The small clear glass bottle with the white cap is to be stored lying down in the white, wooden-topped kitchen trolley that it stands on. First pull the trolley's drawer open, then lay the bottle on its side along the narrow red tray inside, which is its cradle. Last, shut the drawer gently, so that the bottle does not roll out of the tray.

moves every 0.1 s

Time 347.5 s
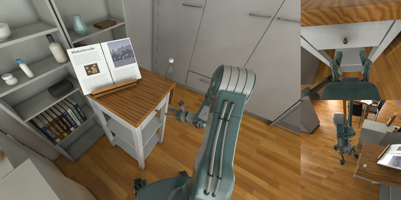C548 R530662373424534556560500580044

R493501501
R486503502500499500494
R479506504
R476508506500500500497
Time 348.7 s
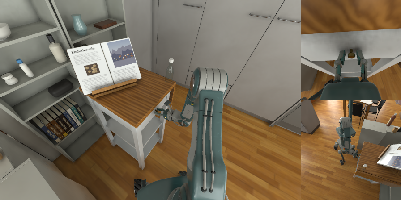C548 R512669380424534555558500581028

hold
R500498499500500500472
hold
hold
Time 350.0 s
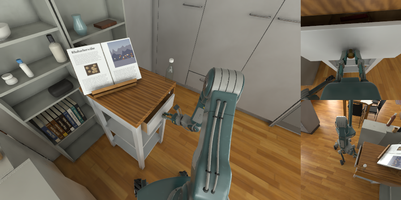C548 R524669371424534555558500581017

R540499470
R541499470
R540499470
R540499470
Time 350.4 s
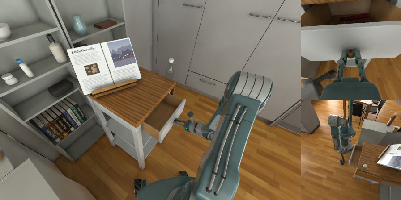C548 R543669358423534555558500581017

R539499470
R539499471
R538499471
R536499473
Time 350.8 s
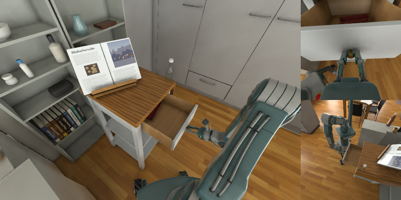C548 R560669346423534555558500581017

R530499477
R524499481
R517499486
R512499489
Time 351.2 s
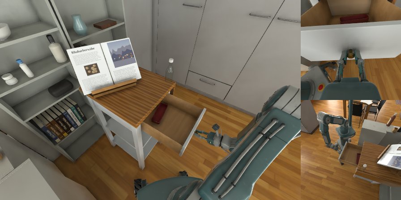C548 R570672341424534556559500580017

R506499494
hold
R500499498
hold
R499498499
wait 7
R499498499500500500518
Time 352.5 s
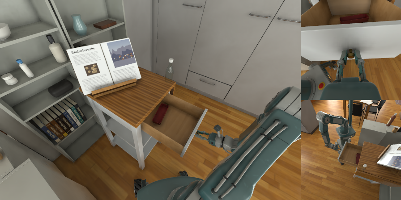C548 R571672340424534556560500580017

hold
hold
hold
hold
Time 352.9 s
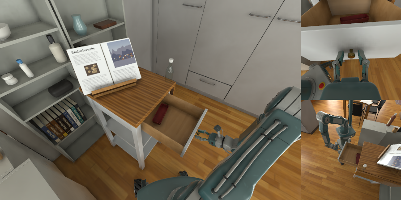C548 R571672340424534556560500580035

hold
hold
R500497499
R503490496
R507480493500501499500
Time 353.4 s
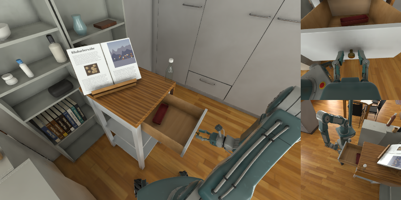C548 R572670339424534556560500580035

R511466492500501498500
R511456495500502498511
R503453508500502498500
R494455522500502498517
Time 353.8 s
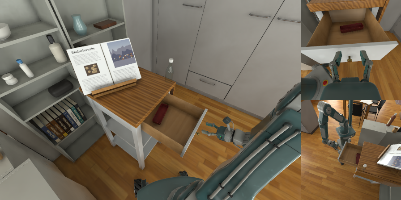C548 R575654339427536558562499579046

R487461533500502499500
R484467540500502499509
R484472544
R485475546500501500510
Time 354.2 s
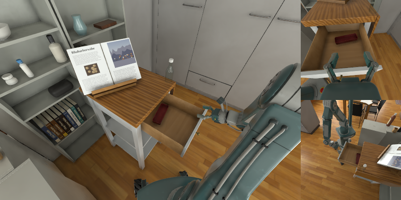C548 R569638359429538559563498577063

R486477547
R486478548500500501500
R487480549
R488481550501499501500
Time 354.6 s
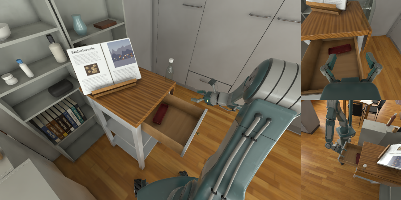C548 R563629380428538558563499578070

R489482550501499501500
R488484550501499501500
R487484550501499502500
R486485549501499502500
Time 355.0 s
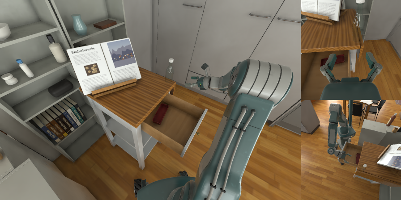C548 R559623399426536557561500579070

R485488543501499501500
R485491536501499501500
R487494526
R491497516501500501500
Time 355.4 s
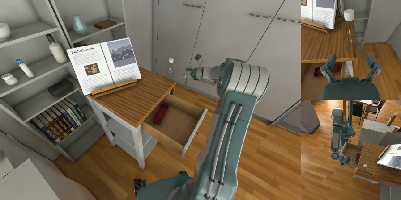C548 R550616414424535555558500581070

R495498507
hold
R500499499
hold
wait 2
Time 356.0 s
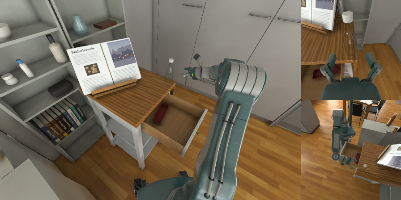C548 R550616415424534555558500581070

R495502502
R488507506
R481511510
R478513512
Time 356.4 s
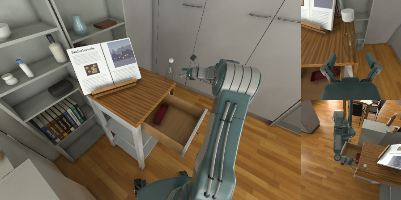C548 R545619418424534555558500581070

R480512512
R483509510
R485507509
R486505508
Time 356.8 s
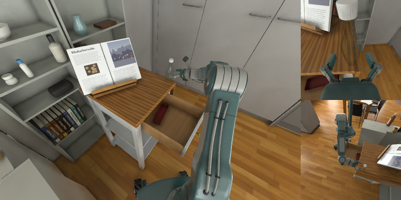C548 R537624423424534555558500581070

R488504507
R491502505
R496500502
hold
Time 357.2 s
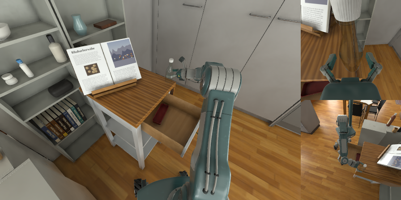C548 R533626426424534555558500581070

hold
R500498499500500500465
hold
hold
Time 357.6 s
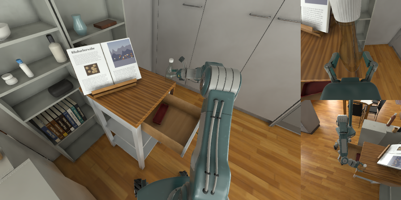C548 R533626426424534555558500581052

hold
hold
hold
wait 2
R500494497502498497500
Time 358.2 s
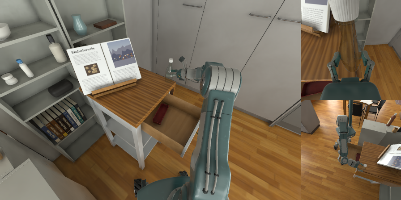C548 R533626426424534555558499581051

R500489494503495494500
R502482489505492491500
R503479484507490489500
R504482480507489487500
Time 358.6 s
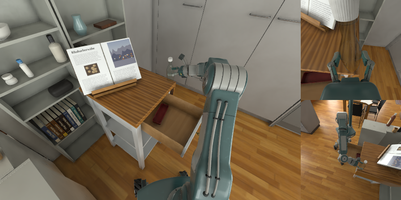C548 R534619421423541548546485587051

R504487478507489486500
R505492477507489487500
R505497475507489487500
R504501474507489487500
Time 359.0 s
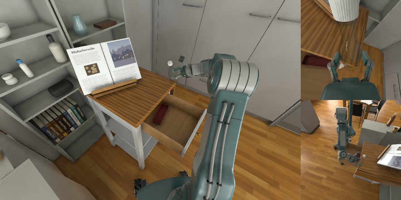C548 R536618411425552541527467591051

R504504474507489486500
R504507474507488486500
R503509474507488487500
R501513475507489487500
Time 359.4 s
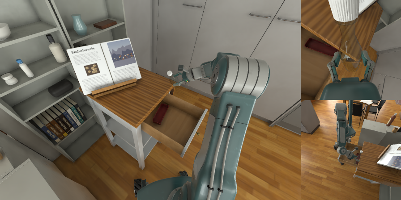C548 R538622400430563535503454589051

R500515476507489486500
R499517478506489486500
R498519478506488487500
R496521479507488487500
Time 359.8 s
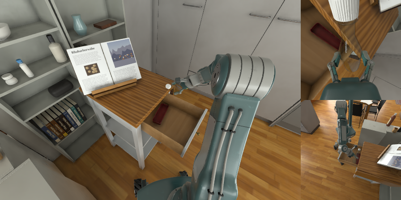C548 R537631390438573530478448582051

R496521479507488487500
R496522480506489487500
R496522481507489487500
R496522483507488487500
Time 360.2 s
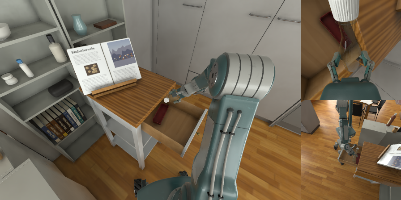C548 R535640383447580528457446572051

R496522484506488487500
R495523487506489487500
R494523490507489487500
R493523494507488487500
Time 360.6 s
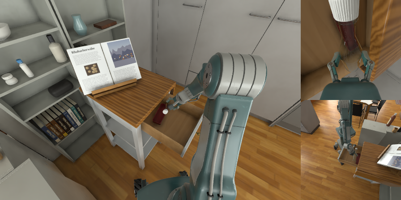C548 R532652377460587529432451555051

R492522498507488487500
R491520502506490488500
R490517504506491490500
R491511504504493493500
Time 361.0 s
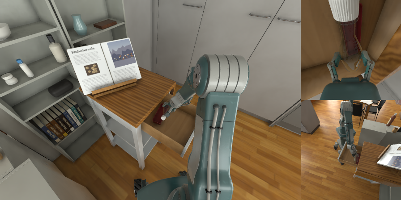C548 R528661379470590531418459539051

R494506503503496496500
R497501502502498498500
hold
hold
hold
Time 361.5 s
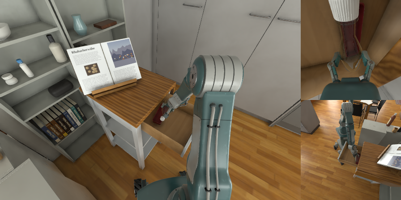C548 R527663380472591532415461536051

R500500498
R499502498500499501500
R497504498500497501500
R495506499501497501500
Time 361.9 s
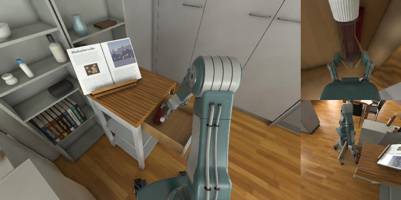C548 R526665379470590531415460534051

R494507500500498500500
R494506501
R494505503499500499500
R495505503
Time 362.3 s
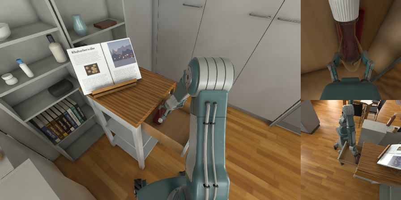C548 R523668380471591530414461533051

R496505503499501498500
R497505503498502498500
R498504503498502498500
R500503502499502498500
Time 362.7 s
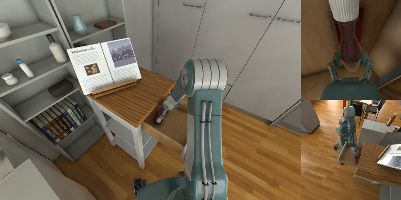C548 R522671382474592528414464536051

R501502501
R501501500499501499500
hold
hold
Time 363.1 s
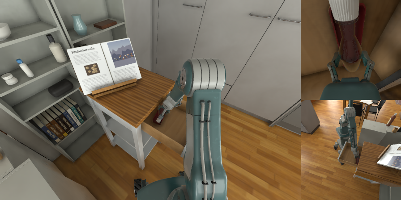C548 R522672382476593528414466538051

hold
R500500498501500500500
R500501498502500499500
R500501498502500499500
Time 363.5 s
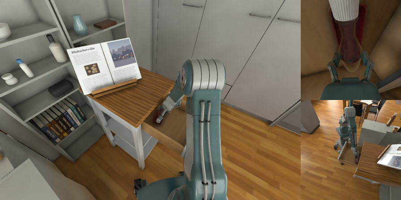C548 R522672382477593529413466537051

R500502498502500500516
hold
hold
hold
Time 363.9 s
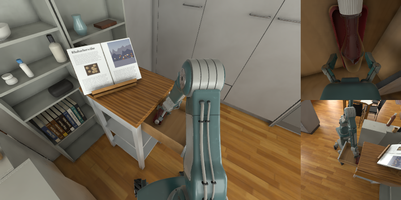C548 R522673382477592531413466537067

hold
hold
R503494497501500503500
R506489495503500506500
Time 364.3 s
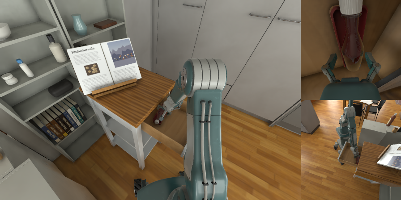C548 R522672381474591532414463536067

R510484494504500507500
R514481493503500506500
R517479491502500505500
R520475491502500504500
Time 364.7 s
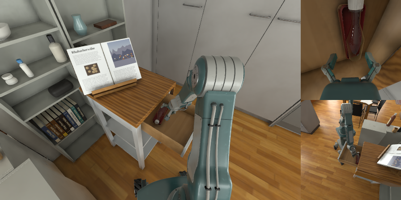C548 R529664378467587536418454535067

R525470489502500504500
R528468486502499504493
R533470482502498503500
R538473477502498503479
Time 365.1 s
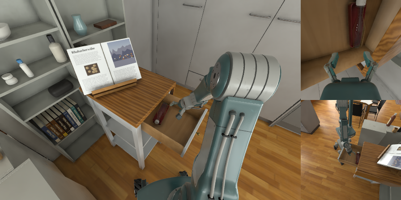C548 R542651372462584538420449532058

R541477474502498504500
R542480472502498504474
R543483472502498504500
R543487471501498504474
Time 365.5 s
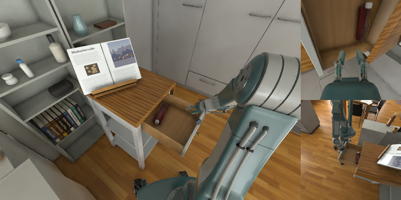C548 R560643360455580540423443528026

R544493470501498503500
R544501471502498503479
R540514473502498504500
R535528477502498504500
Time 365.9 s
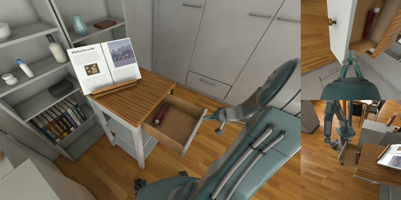C548 R579650350450576542426438525000

R524540485502498504500
R513547493502498504500
R503545499501498503500
R497537502501499502500
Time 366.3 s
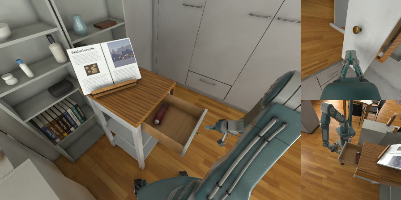C548 R584667347445572542429433521000

R495526504501499502500
R495516503
R497507501
hold
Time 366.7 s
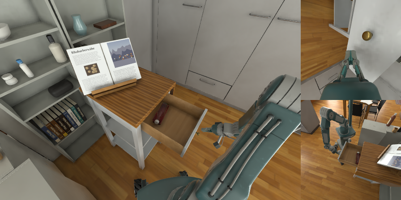C548 R582676348443571542430432520000

hold
hold
R494498502
R489498506
R486498508
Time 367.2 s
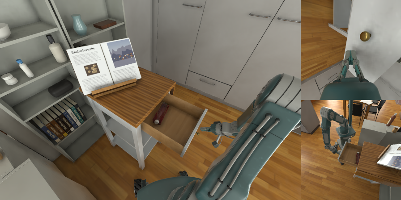C548 R580676350443571542430432520000

R485498509
R482498511
R476498515
R470498520
